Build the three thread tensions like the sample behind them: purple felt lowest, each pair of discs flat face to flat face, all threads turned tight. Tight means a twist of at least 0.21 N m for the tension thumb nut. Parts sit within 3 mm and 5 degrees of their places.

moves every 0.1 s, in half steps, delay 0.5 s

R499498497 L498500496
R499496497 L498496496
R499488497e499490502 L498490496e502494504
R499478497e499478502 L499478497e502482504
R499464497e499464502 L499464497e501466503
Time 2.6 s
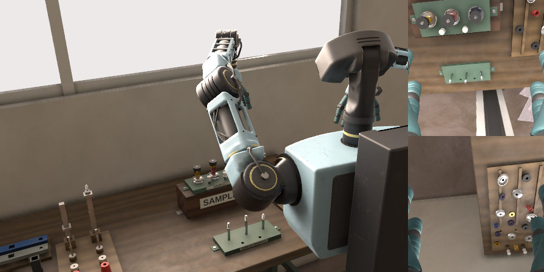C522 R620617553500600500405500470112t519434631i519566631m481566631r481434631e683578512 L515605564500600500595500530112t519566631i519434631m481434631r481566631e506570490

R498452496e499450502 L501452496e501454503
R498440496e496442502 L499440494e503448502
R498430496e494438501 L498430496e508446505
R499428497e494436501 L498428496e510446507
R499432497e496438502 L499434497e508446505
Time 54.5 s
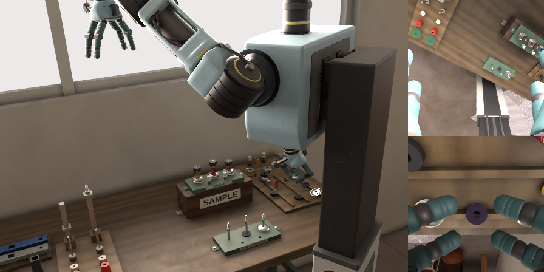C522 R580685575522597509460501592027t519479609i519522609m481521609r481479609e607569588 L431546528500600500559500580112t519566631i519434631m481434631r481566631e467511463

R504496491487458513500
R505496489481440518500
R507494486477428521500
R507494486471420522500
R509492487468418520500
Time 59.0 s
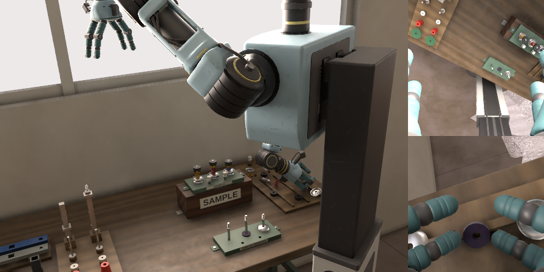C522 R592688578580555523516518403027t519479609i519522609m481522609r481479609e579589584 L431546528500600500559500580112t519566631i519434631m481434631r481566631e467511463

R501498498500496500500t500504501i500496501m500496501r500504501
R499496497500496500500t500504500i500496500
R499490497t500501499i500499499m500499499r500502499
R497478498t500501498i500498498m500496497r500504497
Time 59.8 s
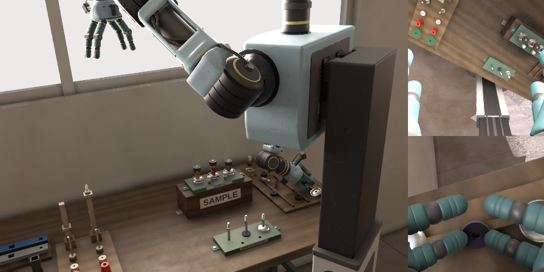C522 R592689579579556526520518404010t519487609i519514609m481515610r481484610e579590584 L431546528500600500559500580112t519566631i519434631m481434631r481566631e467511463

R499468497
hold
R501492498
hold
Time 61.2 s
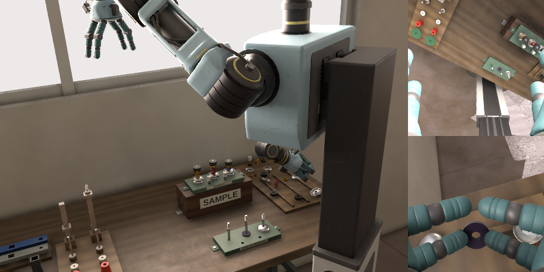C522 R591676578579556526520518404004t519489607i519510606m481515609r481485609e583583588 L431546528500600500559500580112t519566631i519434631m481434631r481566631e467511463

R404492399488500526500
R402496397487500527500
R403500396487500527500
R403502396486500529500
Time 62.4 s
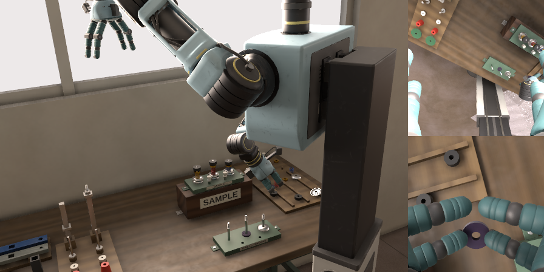C522 R551669538555582517516510402004t519489607i519510606m481515609r481485609e563589581 L431546528500600500559500580112t519566631i519434631m481434631r481566631e467511463

R408508406490500522500
R417510415491500518500
R436512434
R456514454
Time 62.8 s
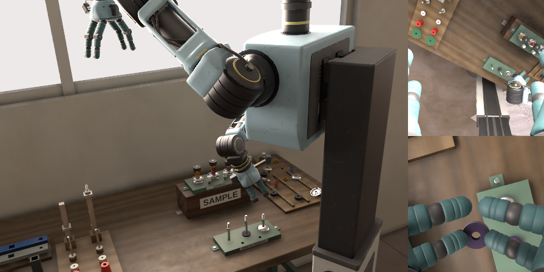C522 R535670522542590512515505401004t519489607i519510606m481515609r481485609e553593574 L431546528500600500559500580112t519566631i519434631m481434631r481566631e467511463

R476512475
hold
hold
R501500498
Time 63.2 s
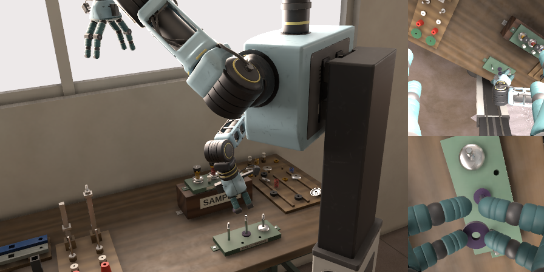C522 R521671507532595506515502401004t519489607i519510606m481515609r481485609e544596564 L431546527500600500559500580112t519566631i519434631m481434631r481566631e467511463

hold
hold
hold
hold
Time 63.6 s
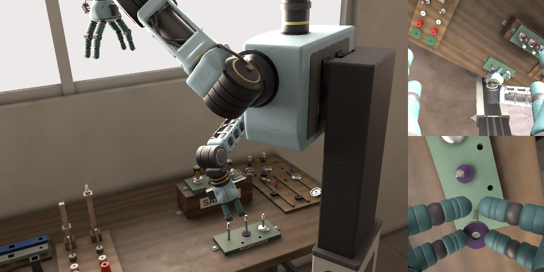C522 R515673501530595505515500401004t519489607i519510606m481515609r481485609e540598558 L431546527500600500559500580112t519566631i519434631m481434631r481566631e467511463

R503500502
hold
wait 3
R501512498
R501522498
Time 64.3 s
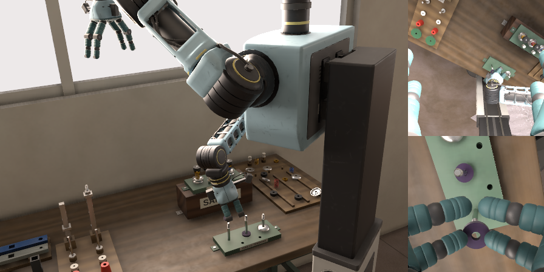C522 R515673501529596505515500401004t519489607i519510606m481515609r481485609e540598558 L431546527500600500559500580112t519566631i519434631m481434631r481566631e467511463

R503526499501500498500
R503524499
R503526499
R503530499
R503542499
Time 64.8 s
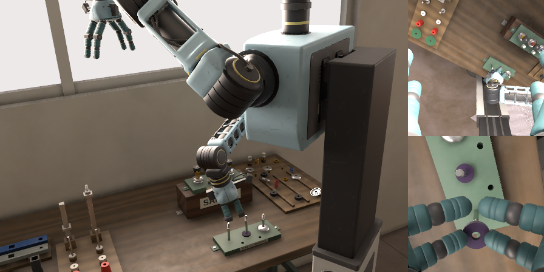C522 R515674502529596505515500401004t519489607i519510606m481515609r481485609e541598558 L431546527500600500559500580112t519566631i519434631m481434631r481566631e467511463

R501554498
R501560498
R501560498
R503552499
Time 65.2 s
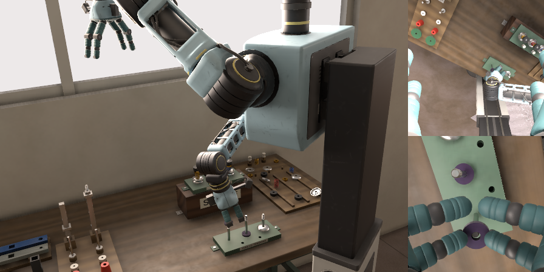C522 R515679502530595505515501401004t519489607i519510606m481515609r481484609e541599556 L431546527500600500559500580112t519566631i519434631m481434631r481566631e467511463

R500540500
R502524501t500497501i500503501m500496497r500504497
Rt500493502i500508502m500502499r500499498
Rt500490502i500511503m500506500r500495499
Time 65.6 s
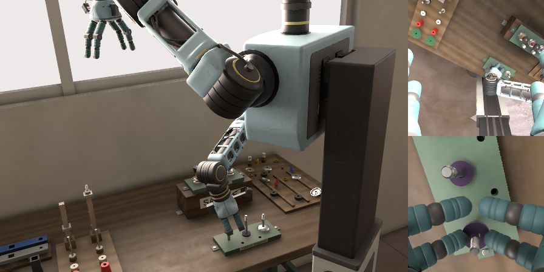C522 R515687501530595505515501401004t519489607i519510606m481515609r481484609e541602553 L431546527500600500559500580112t519566631i519434631m481434631r481566631e467511463

Rt500492502i500510503m500507501r500494500
Rt500495501
hold
Rm500501500
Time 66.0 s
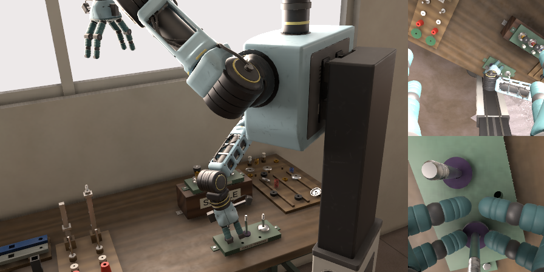C522 R515693502530595505515501401006t519488607i519511606m481515609r481484609e542604550 L431546527500600500559500580112t519566631i519434631m481434631r481566631e467511463

hold
hold
R501484498
R501466498
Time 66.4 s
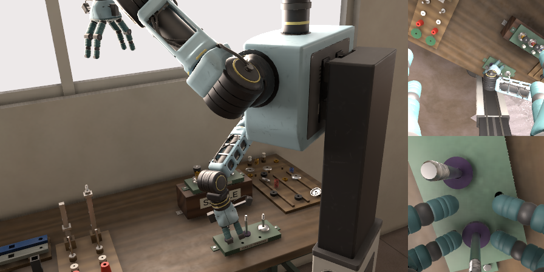C522 R515693502530595505515501401026t519479609i519521609m481522609r481479609e542604550 L431546527500600500559500580112t519566631i519434631m481434631r481566631e467511463

R503436499
R505412503
R515398514e499462559
R527396532500502500500
R546410557499508497500
R565430579499514497500t500499500i500501500m500501500r500499500
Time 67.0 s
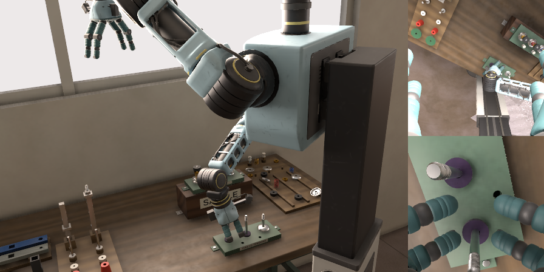C522 R515690501530595505515501401027t519479609i519522609m481522609r481478609e542603550 L431546527500600500559500580112t519566631i519434631m481434631r481566631e467511463

R579452598499520497500
R590472607499524497500t500498500
R594488612499528497500t500499500i500501500m500501500r500499500
R594498612501530496500t500499500i500501500m500501500r500499500
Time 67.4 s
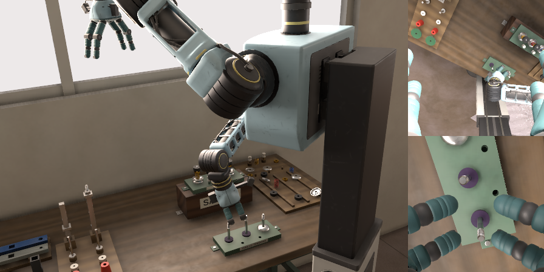C522 R517675504529596505514501401027t519479609i519522609m481522609r481478609e542599559 L431546527500600500559500580112t519566631i519434631m481434631r481566631e467511463

R594506612501532496500i500501500r500499500
R592512611502532497500t500499500i500502500m500501500r500499500
R592514611501534498500i500501500m500501500r500499500
R592516611501534498500t500499500i500501500m500501500r500499500
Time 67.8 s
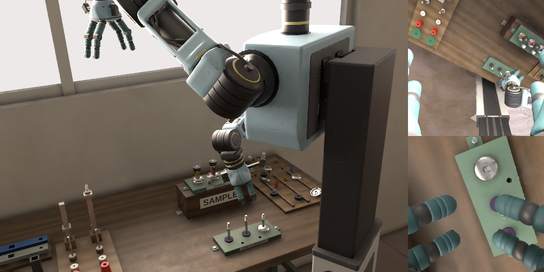C522 R528668519530595501504500400029t519477609i519522609m481522609r481478609e554593574 L431546528500600500559500580112t519566631i519434631m481434631r481566631e467511463

R592516611499536497500m500501500
R592518611499534497500t500499500i500501500m500501500r500499500
R591518613499534497500
R590518614501534498500m500501500
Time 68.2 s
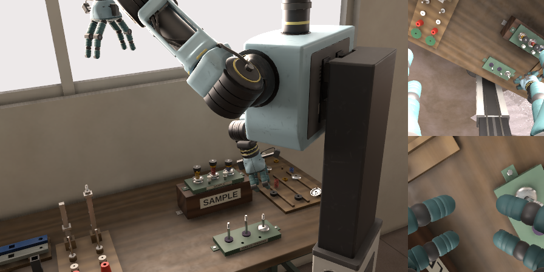C522 R543669536531595496487500401031t519476609i519524609m481523609r481477609e574586585 L431546528500600500559500580112t519566631i519434631m481434631r481566631e467511463

R588518613501532498500
R589518612501532498500t500499501i500501501m500501501r500499501
R589520612501530498500
R588520610501526498500
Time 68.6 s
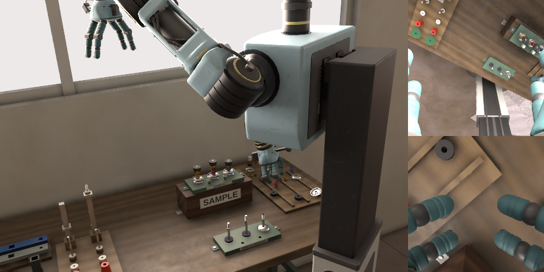C522 R557672553530595489468499405033t519475609i519524609m481524609r481476609e593577589 L431546528500600500559500580112t519566631i519434631m481434631r481566631e467511463

R582522604501522498500
R574522594501518498500
R557522573501512498500
R541520551
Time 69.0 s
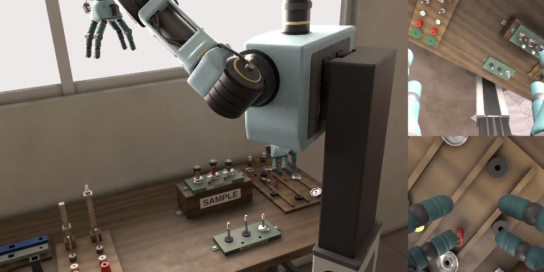C522 R570675571529594483452499412034t519475610i519525610m481525610r481475609e607569588 L431546528500600500559500580112t519566631i519434631m481434631r481566631e467511463

R523514527
R511506512503502499500
hold
hold
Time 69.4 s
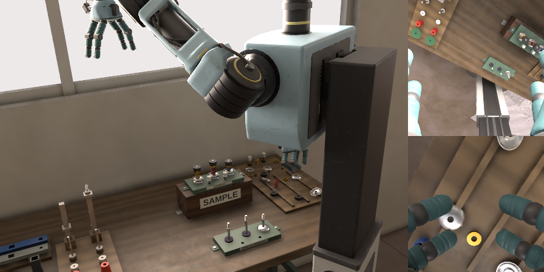C522 R583679587527594479442499419035t519474610i519526610m481526610r481475610e612566586 L431546528500600500559500580112t519566631i519434631m481434631r481566631e467511463

hold
hold
hold
hold
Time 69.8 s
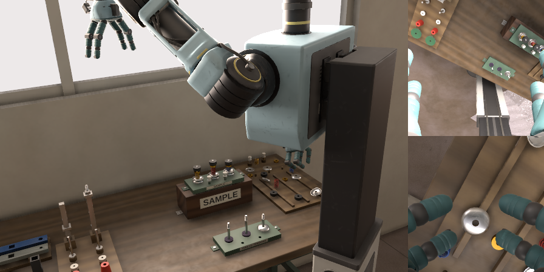C522 R587681592527594479440500420035t519474610i519526610m481526610r481475610e612566586 L431546528500600500559500580112t519566631i519434631m481434631r481566631e467511463

R499498494
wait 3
R499514497500502500500
R498530499500504500500e473518508
R498546499500508500500
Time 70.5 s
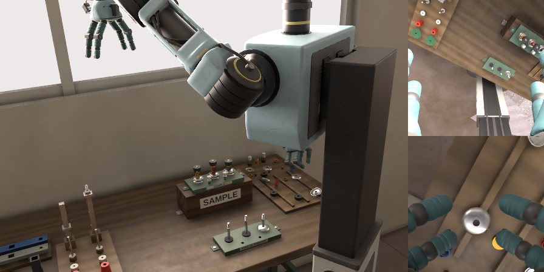C522 R587681592527594480440500420035t519474610i519526610m481526610r481475610e612566586 L431546528500600500559500580112t519566631i519434631m481434631r481566631e467511463

R498554499500508500500
R500550500
R501540498
R501524498
R501512496502498501500t500505499i500496499m500496499r500505499
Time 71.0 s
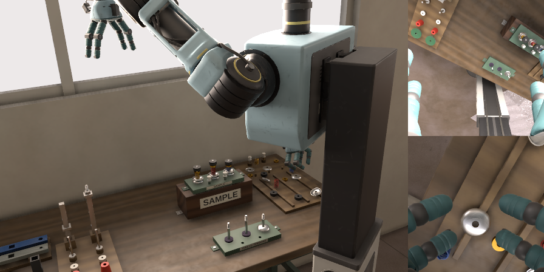C522 R587683592527594479439500421035t519474610i519526610m481526610r481475610e611567587 L431546528500600500559500580112t519566631i519434631m481434631r481566631e467511463

Rt500511499i500490499m500490499r500511499
R501500498500496500500i500490499m500490499
R501498498500496500500t500506499i500494499m500502500r500498499
R501500498500494500500t500500499i500499499m500498498r500502498
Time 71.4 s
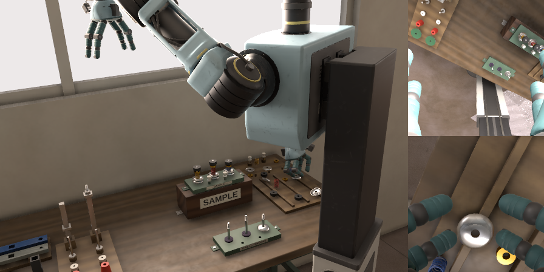C522 R587691592526594478436500423035t519474610i519526610m481526610r481475610e605572587 L431546528500600500559500580112t519566631i519434631m481434631r481566631e467511463

Rt500501498i500498498m500495497r500505497
R501500498500494500500t500504498i500495497m500491496r500509497
R501490498i500494497r500509497
R501478498i500495497m500491496r500509496
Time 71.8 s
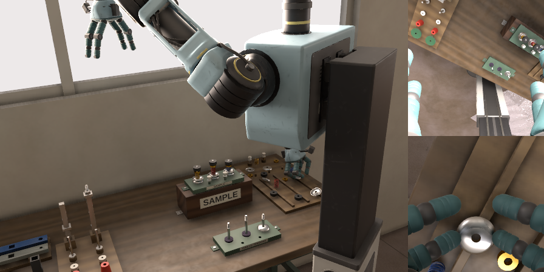C522 R587692592526594478437500422020t519483609i519519610m481522610r481479610e605573587 L431546528500600500559500580112t519566631i519434631m481434631r481566631e467511463

R501458498
R501442498i500499499
R501442498
R499450497
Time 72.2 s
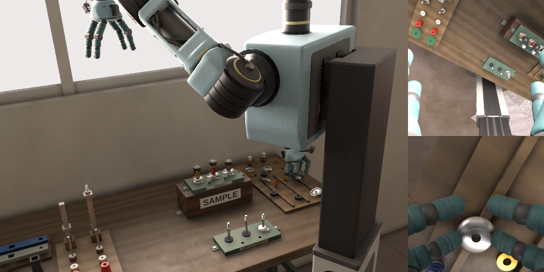C522 R587692592527594479439500421014t519485608i519516608m481521609r481480609e605573587 L431546528500600500559500580112t519566631i519434631m481434631r481566631e467511463

R499468497
hold
hold
hold
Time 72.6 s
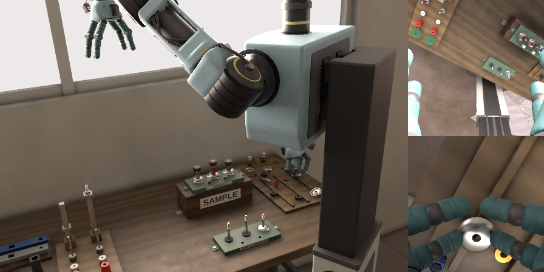C522 R587687592527594480440500420007t519488607i519511605m481520609r481480609e608570587 L431546528500600500559500580112t519566631i519434631m481434631r481566631e467511463

hold
hold
R498484492
R492470483
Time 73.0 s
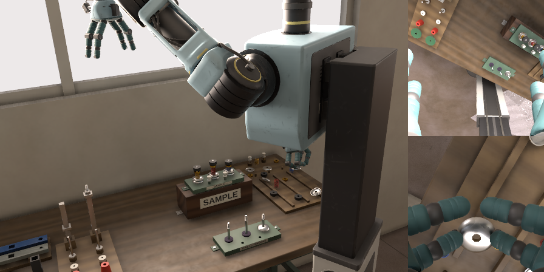C522 R587681592527594480440500420007t519488607i519511605m481520609r481480609e611566587 L431546528500600500559500581112t519566631i519434631m481434631r481566631e467511463

R476456460500496500500
R459450435500490500500
R442454409502482501500
R432462393502476501500
R425474381502470501500
